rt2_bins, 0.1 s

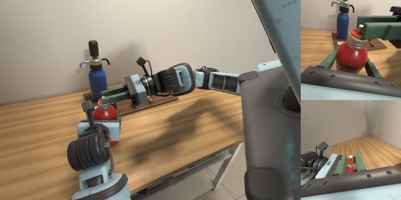R 574 -65 199, 77 62 -18, 63 -78 0, 25. L 580 -61 111, 41 -84 -36, -90 -44 0, 79. Base. Camera 297 292 504, 28 -77 -58, -92 -38 6

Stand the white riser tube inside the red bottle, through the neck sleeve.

0 126 126 129 128 128 128 197 128 128 128 128 128 128 96 128 128 128
